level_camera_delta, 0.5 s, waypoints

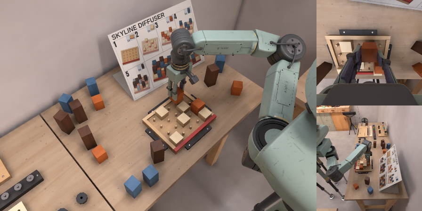R 74 781 635, 0 100 0, 74 0 68, 39. Base. Camera 1749, 0 81 59, 100 0 0

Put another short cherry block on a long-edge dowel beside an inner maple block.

R500517500500500500491 B500500500
